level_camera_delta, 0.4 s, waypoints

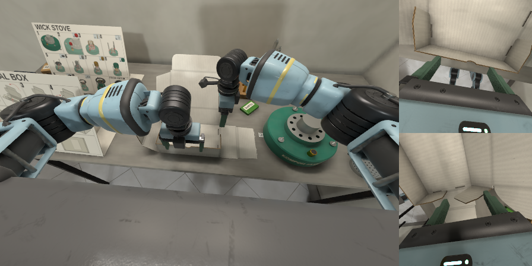R 92 446 364, -1 100 -8, 9 8 99, 81. L -54 448 225, 0 100 1, 100 0 -8, 109. Base. Head 5 58. Camera 534, 0 85 53, 100 0 0

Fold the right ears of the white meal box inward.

R495498454498500500499 L500509502499500500501 B500500500
